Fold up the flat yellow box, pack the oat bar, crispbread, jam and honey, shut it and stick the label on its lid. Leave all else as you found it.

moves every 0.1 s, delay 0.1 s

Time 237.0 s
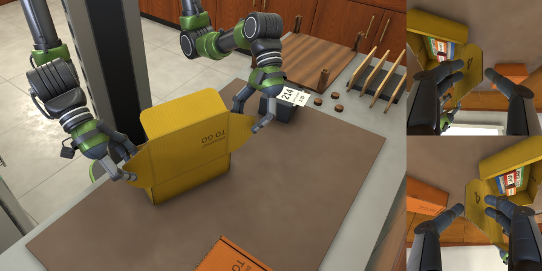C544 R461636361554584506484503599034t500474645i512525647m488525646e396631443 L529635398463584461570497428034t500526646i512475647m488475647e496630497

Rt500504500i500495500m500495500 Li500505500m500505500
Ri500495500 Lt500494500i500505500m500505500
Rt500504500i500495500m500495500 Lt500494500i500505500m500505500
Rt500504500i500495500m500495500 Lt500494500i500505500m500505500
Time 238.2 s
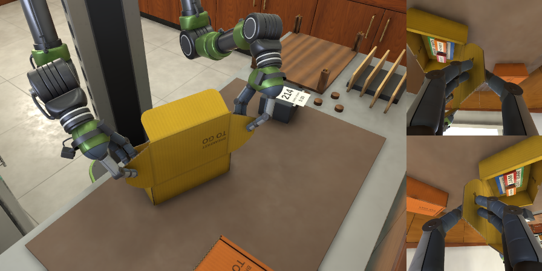C544 R461636361554584506484503599008t500486645i512509647m488511647e396631443 L529636398463584461570497428007t500512646i512491647m488484647e496630497

Rt500505498i500497498m500495498 Lt500494498i500503499m500505499
Rt500514494i500492495m500489495 Lt500485494i500508496m500512496
Rt500515494i500492495m500488495 Lt500478488i500514492m500518492
R499499501500501500500m500487495 L499499502500498500500t500478487i500515491m500520491
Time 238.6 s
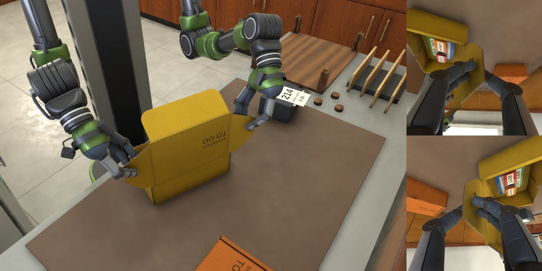C544 R461636361554584506484503599001t500489644i512503644m488510646e396631443 L529636398463584461570497428000t500508645i512495646m488486647e496630497

R498499506500507500500t500513495i500493497m500485494 L496499506499492500500t500479488i500516491m500520491
R496500512500514499500t500514493i500491496m500484493 L493499511499485500500t500480489m500519492
R494500517499520499500t500517492i500489495m500482492 L491500515499479500500m500518492
R494500520499522498500t500519490i500488494m500481491 L489499517498476500500
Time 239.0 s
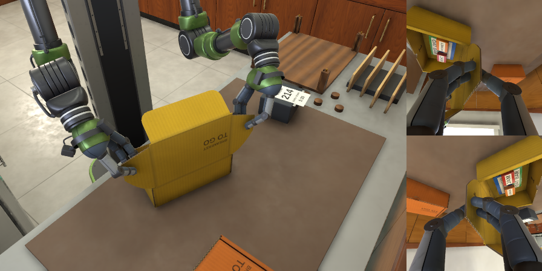C544 R461636363554584502493503600000t500490644i512503644m488509646e394632448 L528636400467584457576497436000t500507644i512495645m488488646e492631501

R495500520499523498500 L487500516498475500500
R497501520499522498500i500488493 L486501516497476500500
R500501521498522498500 L484501514497476500500
R502502522498522497500 L481502513497476500500
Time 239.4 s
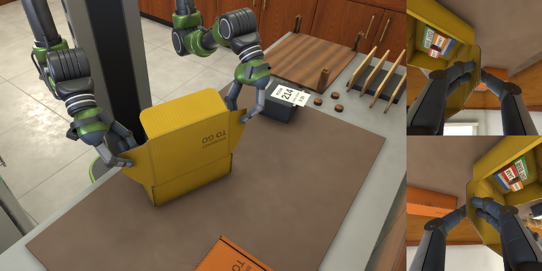C544 R459636369554583486519504598000t500490643i512502644m488508646e390634457 L524636405480583448591496459000t500507644i512495645m488489646e486633510

R504502522497522496500 L479502511496476500500
R506502522497522496500 L477502509496476500500i500517491m500515493
R508503521497522495500t500518491i500486493m500486493 L476502506495477500500
R510503520497521495500 L476503504494477500500i500519490m500512494
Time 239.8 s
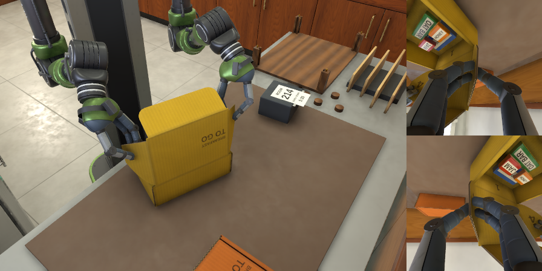C544 R460637375552580470543506590000t500490643i512504644m488505645e386634464 L518637408496581441599495486000t500507644i512493645m488492645e482634517

R511504519496521494500i500484492m500488494 L476504502493477499500
R512505519495520493500 L476504500492477499500i500521489m500509495
R510507519492517491500i500482491m500490495 L475505499491479498500
R507510519489514490500 L476508500488481497500t500480489i500523488m500507497
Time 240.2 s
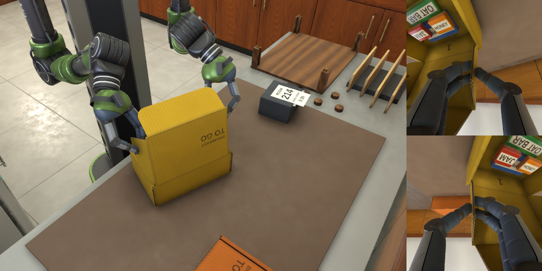C544 R463638381548575454564506576000t500490644i512506645m488503644e383634466 L512638409514576436599494514000t500507644i512492646m488495644e481634520

R502513518486508489500i500480489m500493496 L479512504485487495500
R498516517483504489500 L483515509482493492500i500524487m500505498
R495518516481500489500 L486517512480498489500
R494519515480499489500 L488519513479501488500
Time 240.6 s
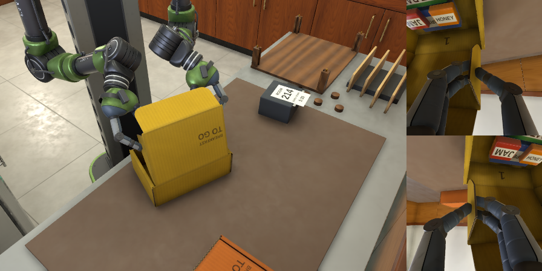C544 R463642385550560438573509568000t500489644i512506646m488501644e372633471 L507641411529563428595492531000t500508644i512491647m488496644e482633529

R494521513480498489500t500520490i500479488m500495497 L489521512479502487500i500525486m500503499
R495522512480498489500 L490522512480503487500
R495522511480497490500 L491523511480503486500
R496521510481497491500 L492523510481503487500
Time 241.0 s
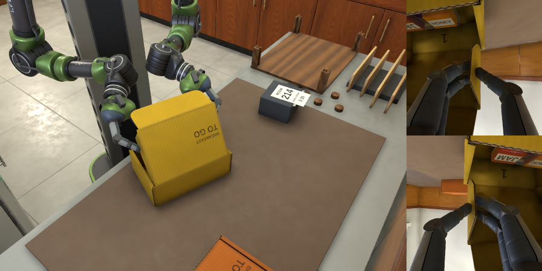C544 R460648389557538427575514565000t500489644i512506646m488502644e361630474 L504647415536539415593486533000t500508644i512491647m488496644e485631541

R497516508486497494500 L494517506486502490500
R499508505492498496500i500478487m500496498 L496510503493502494500
R501503503 L497504501i500526485m500503499
hold
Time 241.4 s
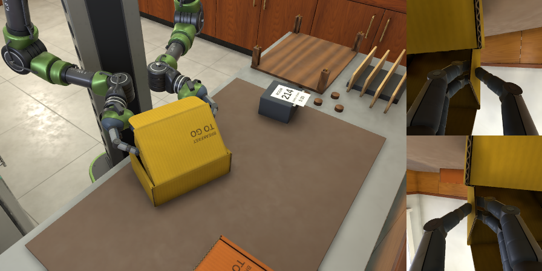C544 R459652391560522424575518564000t500489644i512506646m488502644e358629474 L503651417538522410592482535000t500508644i512491647m488496644e487631544

hold
hold
R502500501t500510496i500488494m500498499
R501500500t500501500i500499500m500500501
Rt500499500i500501500m500502500 Li500527484m500502499
